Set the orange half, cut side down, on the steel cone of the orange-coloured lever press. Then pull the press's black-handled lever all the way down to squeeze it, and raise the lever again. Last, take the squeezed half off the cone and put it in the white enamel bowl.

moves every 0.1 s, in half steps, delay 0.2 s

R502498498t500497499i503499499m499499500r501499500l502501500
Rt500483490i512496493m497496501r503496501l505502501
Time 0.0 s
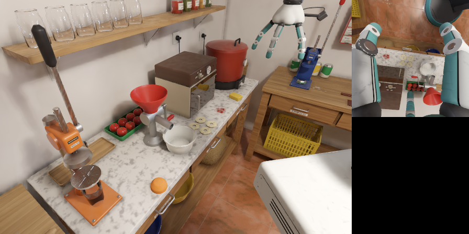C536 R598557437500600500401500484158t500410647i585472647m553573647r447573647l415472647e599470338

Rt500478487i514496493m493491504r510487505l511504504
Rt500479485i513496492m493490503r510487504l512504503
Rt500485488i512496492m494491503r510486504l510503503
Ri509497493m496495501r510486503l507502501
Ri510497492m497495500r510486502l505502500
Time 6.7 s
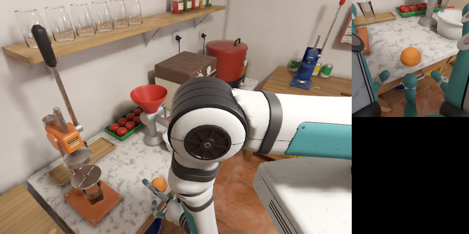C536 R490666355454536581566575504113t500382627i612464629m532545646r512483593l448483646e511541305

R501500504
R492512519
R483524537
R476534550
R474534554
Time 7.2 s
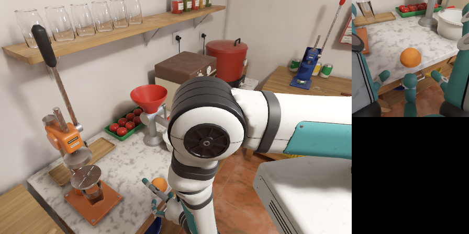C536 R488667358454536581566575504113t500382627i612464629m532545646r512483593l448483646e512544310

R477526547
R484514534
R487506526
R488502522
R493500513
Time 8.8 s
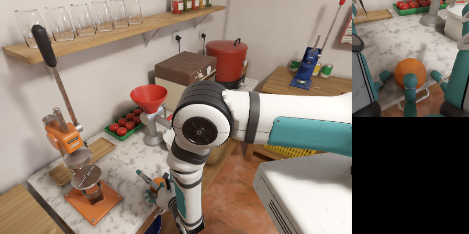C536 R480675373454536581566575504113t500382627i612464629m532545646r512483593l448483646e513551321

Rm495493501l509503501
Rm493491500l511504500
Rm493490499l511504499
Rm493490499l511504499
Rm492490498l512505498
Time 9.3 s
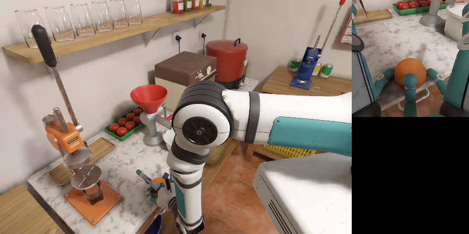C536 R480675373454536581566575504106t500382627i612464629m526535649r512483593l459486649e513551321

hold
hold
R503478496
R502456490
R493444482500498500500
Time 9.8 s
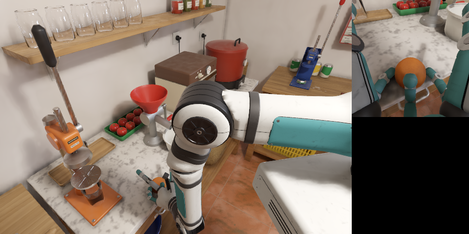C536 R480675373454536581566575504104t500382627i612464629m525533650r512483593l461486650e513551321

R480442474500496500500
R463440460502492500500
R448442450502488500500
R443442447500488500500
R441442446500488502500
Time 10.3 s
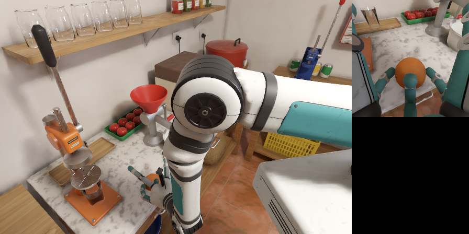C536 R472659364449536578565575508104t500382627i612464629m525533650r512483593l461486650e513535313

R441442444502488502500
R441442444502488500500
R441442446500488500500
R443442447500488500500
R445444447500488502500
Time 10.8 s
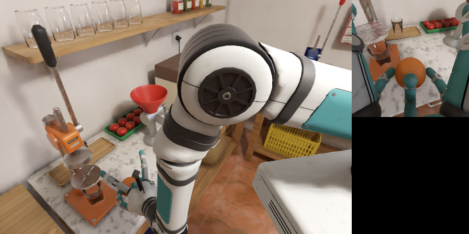C536 R455643349441535572564576516104t500382627i612464629m525533650r512483593l461486650e516522303

R444446449502488502500
R455454459502490500500
R467464469500492500500
R483480485
R495492495
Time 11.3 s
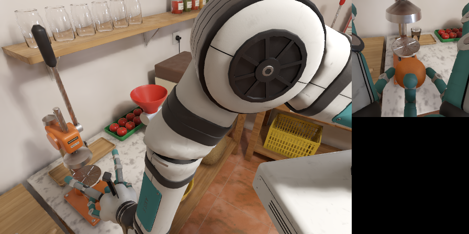C536 R442631337434534567562576522104t500382627i612464629m525533650r512483593l461486650e519513296

hold
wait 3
R504498503
hold
hold
hold
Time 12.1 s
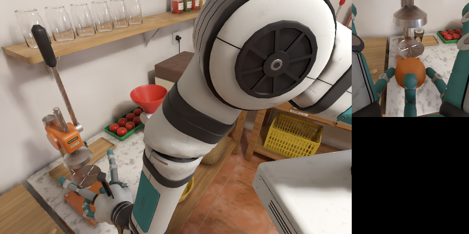C536 R441630336434534566561576522104t500382627i612464629m525533650r512483593l461486650e519513296

R487500516
R469502533
R457504545
R450502548
R453502546
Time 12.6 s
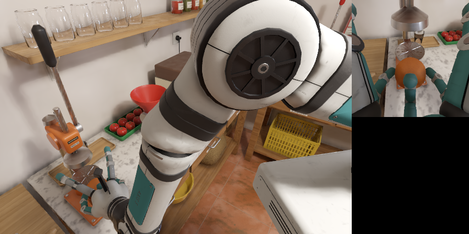C536 R435631342434534566561576522104t500382627i612464629m525533650r512483593l461486650e518516300

R457502543
R467502535
R477500524
R485500517
R487502514
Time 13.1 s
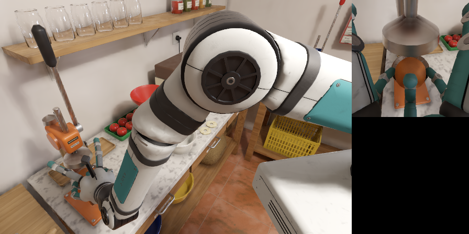C536 R424632353434534566562576522104t500382627i612464629m525533650r512483593l461486650e516522307

R492506509
R499508504
R502504500
hold
hold
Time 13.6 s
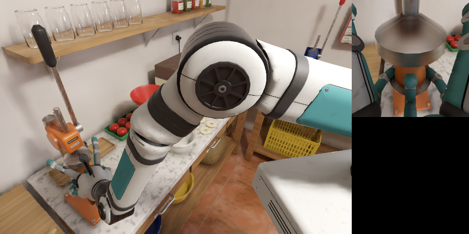C536 R421634355433534566561576522104t500382627i612464629m526533650r512483593l462486650e515524308

hold
Rm507509500l488496500
Rm508511501
Rm508512501l487496501
Rm505509499l490497499
Rm502504498l495500498
Rm500502498
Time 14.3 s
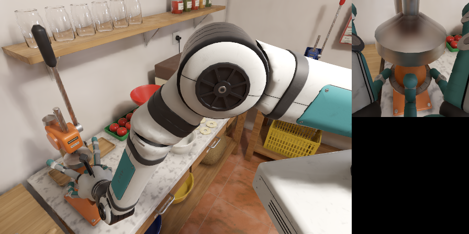C536 R421634355433534566561576522113t500382627i612464629m534544651r512483593l449482650e515524308

Rm499500498l500501498
Rm498499498
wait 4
R502498498
hold
hold
R502496498
hold
R505496497
R517494485
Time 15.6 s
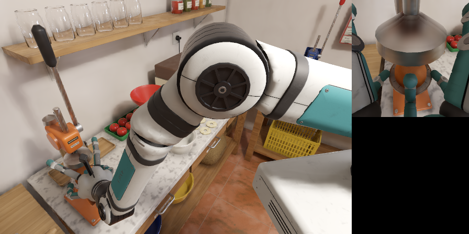C536 R421634355434534566561576522113t500382627i612464629m532544647r512483593l448482648e515524308

R532492469l500500499
R545488456
R552488451
R547488456
R537490466
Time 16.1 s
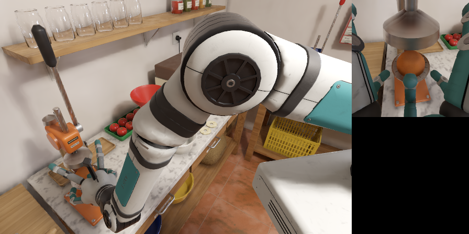C536 R427633349433534566561576522113t500382627i612464629m532544647r512483593l448483647e516520305

R520496481
hold
hold
hold
Rm493491500r500501508l511504500
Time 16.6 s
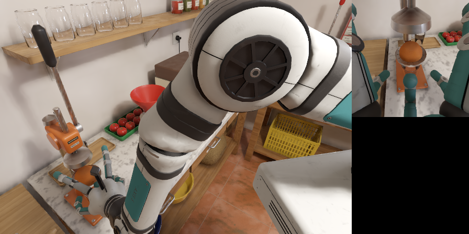C536 R435631341433534566561576522113t500382627i612464629m532544647r512483593l448482647e518516300

Rm493490500r497504513
Rm493490500l511504500
Rr496505513l507503500
Rm498497499r496506512
Rr496506512l502501500
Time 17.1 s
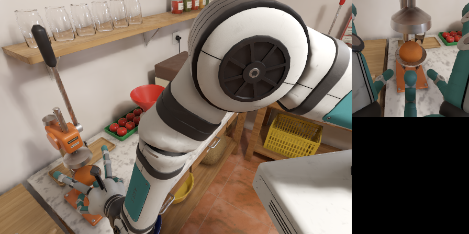C536 R435631341434534566561576522103t500382627i612464629m525535647r510486605l458486647e518516300

Rr495507512
Rr495507511
Rr494508511
Rr494508510
Rr493509510
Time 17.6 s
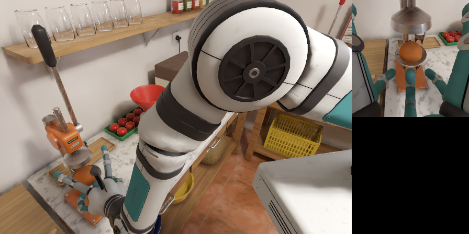C536 R435631341434534566561576522094t500382627i612464629m524533646r504495622l461487647e518516300

Rr493510509
R504494501r493510509
R508472501498502502500r492511508
R510446502r492511508
R511418506495504503500r492511507
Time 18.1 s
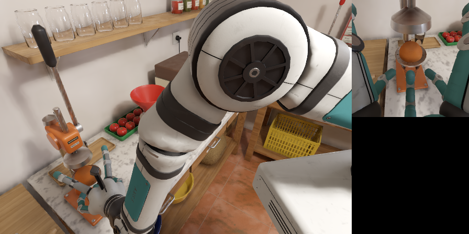C536 R435630342434535566561576522097t500382627i612464629m524533646r494509637l461487647e519514300

R510402510495506503500r491512506
R508394514495506503500r491512505
R503392515493506505500r491512505
R501392518493506505500r491513504
R496392522495506503500r491513503
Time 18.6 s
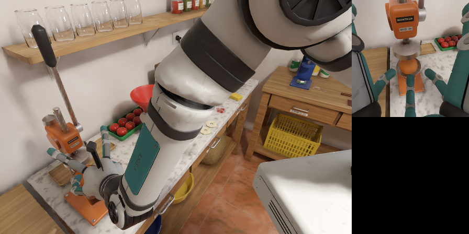C536 R437607344435536567560578516111t500382627i612464629m524533646r481526646l461487647e531494301

R492394523495506503500r490513502
R489394524493506503500r490513501
R489394526493506503500r490513500
R487394528495506505500r490514499
R482396529495506505500r490514499
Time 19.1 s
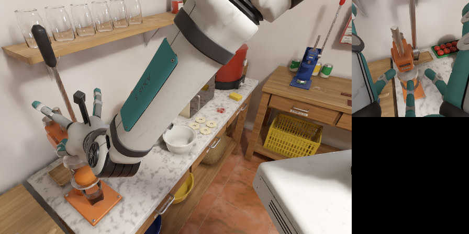C536 R434578350438538569558581508126t500382627i612464629m524533646r468544651l461487647e546480303

R480398531495504503500r490514498
R480398531495504503500r490513497
R482398531495506505500r490513496
R479398535495506505500r491513495
R477406536495504503500r491513494
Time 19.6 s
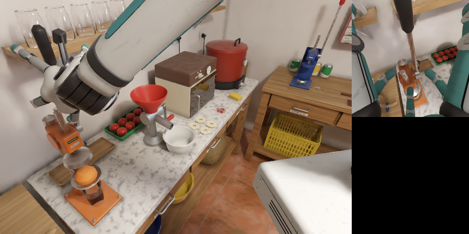C536 R429550358440539570555583502143t500382627i612464629m524533646r453564648l461487647e555474305

R469432545495504503500r491513493
R461462554r491513492
R455494555498502502500r491512491
R457514553r491512491
R465520546r493510491
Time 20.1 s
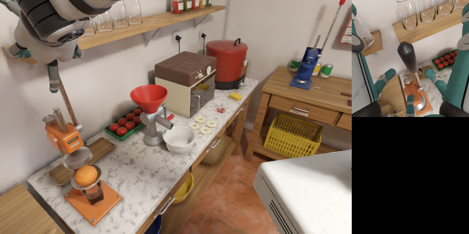C536 R420533370441540570553585496158t500382627i612464629m524533646r440583639l461487647e551477309

R475516536
R488508518
hold
hold
Rr499501499
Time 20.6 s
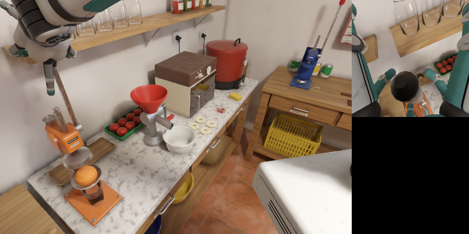C536 R412537380442541570553585495158t500382627i612464629m524533646r432594630l461487647e544482313

hold
hold
Rm496495502l506502502
R504498499
Rm496495502l514504496
Rm496494501l514505495
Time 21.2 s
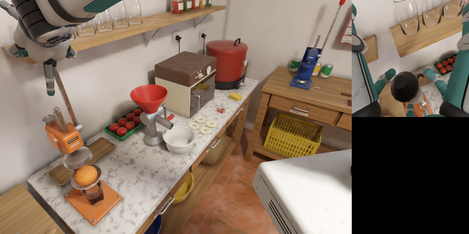C536 R412537380441540570553585495158t500382627i612464629m523531647r431595629l463488648e544482313

Rm495493500l514505495
Rm494492499l513504494
Rm494491498l512504494
Rl512504494
Rl510503495
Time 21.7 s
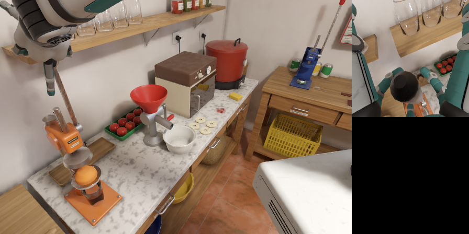C536 R412537380441540570553585495158t500382627i612464629m516522648r431595629l482494642e544482313

Rl510503496
Rl509503495
Rl509503495
Rl509503494
Rl509503494
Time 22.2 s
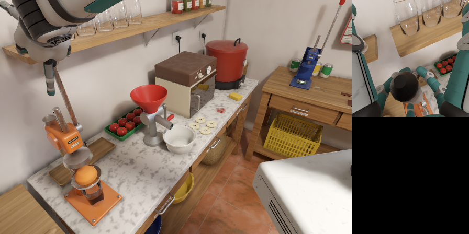C536 R412537380441540570553585495155t500382627i612464629m512517647r431595629l495499635e544482313

R505498497l509503494
R514494488l508503494
R526492480l508502494
R533490474502500500500
R536492470l507502493
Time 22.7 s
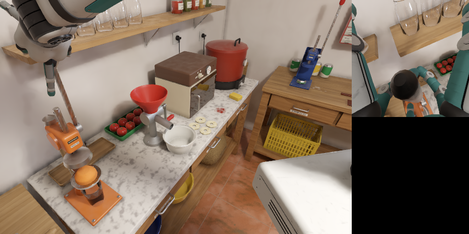C536 R413537379441540570553585495155t500382627i612464629m512517647r431595629l509503626e547480312

R550494459502500502500l507503492
R565498447502498502500l507503492
R580508440
R589520439502500500500l501501498
R586534441502500500500l496499503
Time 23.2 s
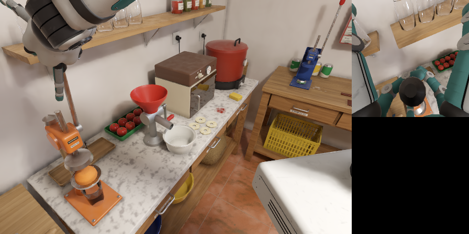C536 R426536368440538570551586497155t500382627i612464629m512517647r431595629l517506618e559472306

R582544444502500500500l492498506
R579554448502500502500l492498507
R577562449l491498508
R572570454502500500500l493499507
R566576462502500500500l497501504
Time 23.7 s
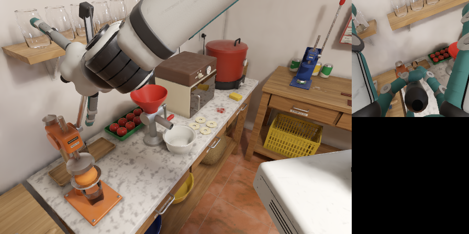C536 R449548353439536571550587499155t500382627i612464629m512517647r431595629l512503623e571467301

R556578472502498500500l503503499
R548574483l507504495
R536558493l508504493
R523540496500500502500l509504490
R517530497l508503488
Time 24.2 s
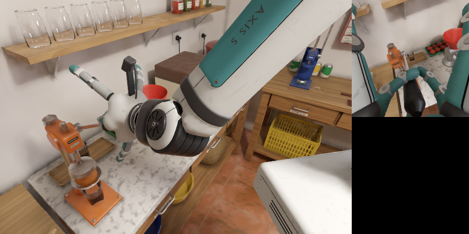C536 R464568344438534570549587501155t500382627i612464629m512517647r431595629l511504626e567468300

R513528496l505502491
R511528496l501500496
R513532494l495500503
R516536493l490505508
R516538493l489504511
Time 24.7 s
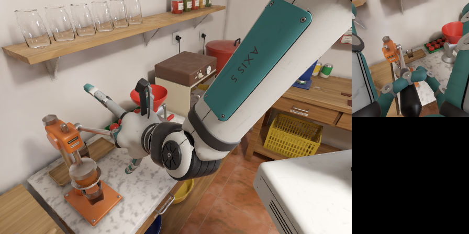C536 R466575343437533570548588501155t500382627i612464629m512517647r431595629l520500615e563470299

R511534494l488503513
Rl488503513
Rl489504512
Rl492506507
R505522497l496508502
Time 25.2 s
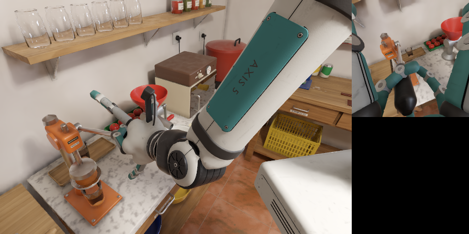C536 R468578343437534570547588499155t500382627i612464629m512517647r431595629l516486624e561471299

R507524497l500510497
R507528495l502511494
R509530496l504511492
R511530496l504512491
R513530496l504511492
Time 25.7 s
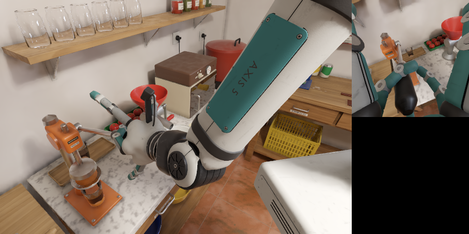C536 R468579342437534570547588499155t500382627i612464629m512517647r431595629l518487621e561471299

hold
R515530497l503510495
Rl502510497
Rl501509499
Rl500509500
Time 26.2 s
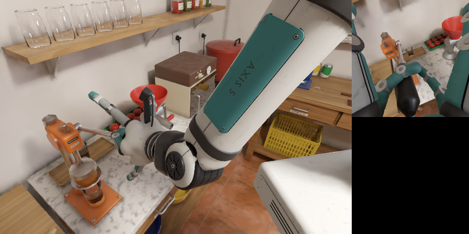C536 R467579342437535570547588499155t500382627i612464629m512517647r431595629l520488618e561471299

Rl500509500
Rl499509499
Rl499509498
Rl499509497
Rl499509497
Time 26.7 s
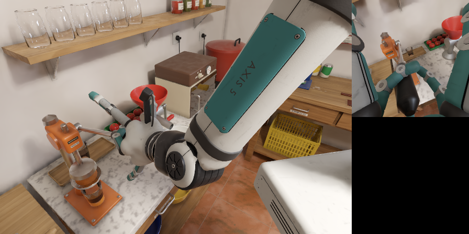C536 R467579342437535570547588499155t500382627i612464629m512517647r431595629l519487621e561471299

Rl499509497
Rl500509497
Rl500509497
Rl501509498
hold
R513526496l502509499
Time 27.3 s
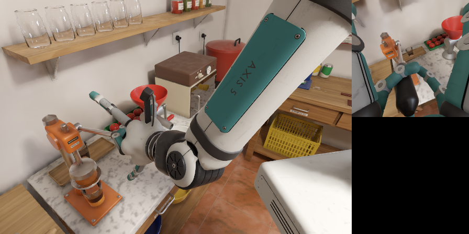C536 R467579342437535570547588499155t500382627i612464629m512517647r431595629l518487620e561471299

R508510500
R501490504l502510499
R496472509l502510498
R492456511506500499500l501509498
R486446510l498508498
R476440510502500500500l494507500
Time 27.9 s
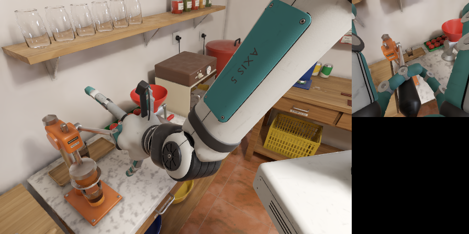C536 R466573344438535570549587500155t500382627i612464629m512517647r431595629l520496620e565469300

R463428515500500500500l491505503
R451418521498502500500l491505504
R443420532498502498500l494505504
R438424539498500498500l499503502
R432432546498500500500l502500501
